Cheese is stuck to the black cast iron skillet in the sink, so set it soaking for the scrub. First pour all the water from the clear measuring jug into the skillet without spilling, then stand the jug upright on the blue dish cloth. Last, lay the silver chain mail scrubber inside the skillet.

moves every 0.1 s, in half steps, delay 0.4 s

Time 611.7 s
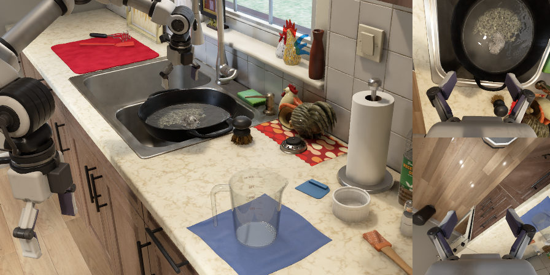C528 R434626411500600500527500596096e366535429 L470652634490598518583498556095e401570628

hold
hold
hold
hold
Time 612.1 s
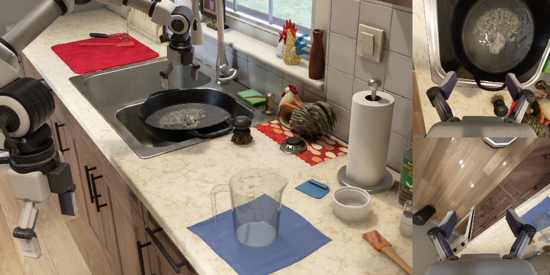C528 R434626411500600500527500596096e366535429 L470652634490598518583498556095e401570628

hold
hold
hold
hold
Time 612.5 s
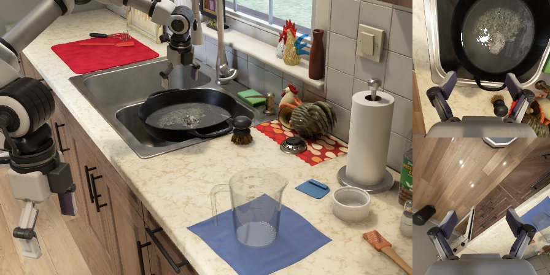C528 R434626411500600500527500596096e366535429 L470652634490598518583498556095e401570628

hold
hold
hold
hold
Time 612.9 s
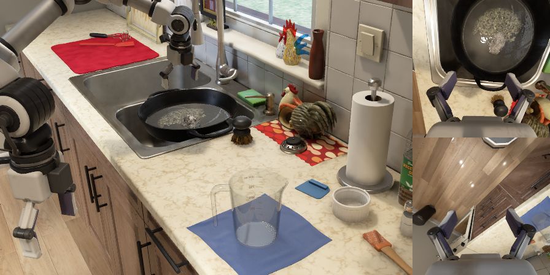C528 R434626411500600500527500596096e366535429 L470652634490598518583498556095e401570628

hold
